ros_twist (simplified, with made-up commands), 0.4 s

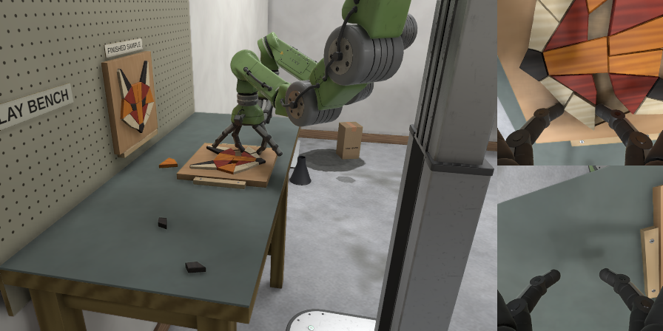R 351 -359 65, 0 0 -100, 24 97 0, 126, tips 18 -103 129, 18 104 128, -18 31 147, -18 -33 147. L 378 -157 32, -2 -2 -100, 99 -14 -1, 126, tips 18 103 128, 18 -103 128, -18 -27 147, -18 26 147. Base. Camera 142 895 449, 20 -90 -39, -98 -22 0

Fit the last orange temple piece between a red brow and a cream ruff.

right_twist: {linear: {x: 0.000, y: 0.000, z: 0.000}, angular: {x: 0.00, y: 0.00, z: 0.00}}
right_gripper: {position: 0.126}
right_thumb: {thumb_x: 0.000, thumb_y: 0.000, thumb_z: 0.000}
right_index: {index_x: 0.000, index_y: 0.000, index_z: 0.000}
right_middle: {middle_x: 0.000, middle_y: 0.000, middle_z: 0.000}
right_ring: {ring_x: 0.000, ring_y: 0.000, ring_z: 0.000}
left_twist: {linear: {x: 0.000, y: 0.000, z: 0.000}, angular: {x: 0.00, y: 0.00, z: 0.00}}
left_gripper: {position: 0.126}
left_thumb: {thumb_x: 0.000, thumb_y: 0.000, thumb_z: 0.000}
left_index: {index_x: 0.000, index_y: 0.000, index_z: 0.000}
left_middle: {middle_x: 0.000, middle_y: 0.000, middle_z: 0.000}
left_ring: {ring_x: 0.000, ring_y: 0.000, ring_z: 0.000}
cmd_vel: {linear: {x: 0.000, y: 0.000}, angular: {z: 0.000}}
